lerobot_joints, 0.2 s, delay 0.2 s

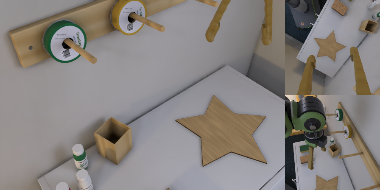R joints -39 4 105 0 89 39, 501 370 395, 0 0 -100, 0 100 0, 96. Torso joints 255. Camera -30 502 732, 71 9 -70, 11 -99 -1
{"j1.pos": -39.5, "j2.pos": 4.3, "j3.pos": 105.4, "j4.pos": -0.4, "j5.pos": 89.4, "j6.pos": 39.4, "grip.pos": 100, "t1.pos": 254.6}

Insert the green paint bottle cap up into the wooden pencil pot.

{"j1.pos": -39.7, "j2.pos": 5.5, "j3.pos": 109.8, "j4.pos": -0.9, "j5.pos": 87.7, "j6.pos": 37.9, "grip.pos": 58, "t1.pos": 254.7}
